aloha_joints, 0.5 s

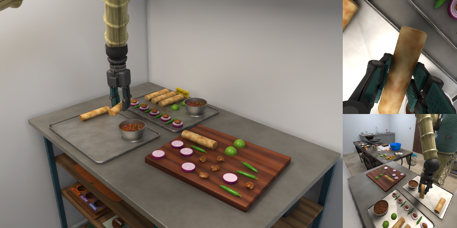R joints 111 5 28 85 -47 -40 35, 812 -45 99, 0 -1 -100, 18 -98 1, 35. Torso joints 799. Base. Camera -115 -866 639, 76 48 -43, 53 -85 0
[1.943, 0.096, 0.482, 1.482, -0.827, -0.691, 0.617, 0.32, 0.799, 0.000, 0.000, 0.000]

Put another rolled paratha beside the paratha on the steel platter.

[1.922, -0.084, 0.447, 1.423, -0.691, -0.643, 1.027, 0.30, 0.799, 0.000, 0.000, 0.000]
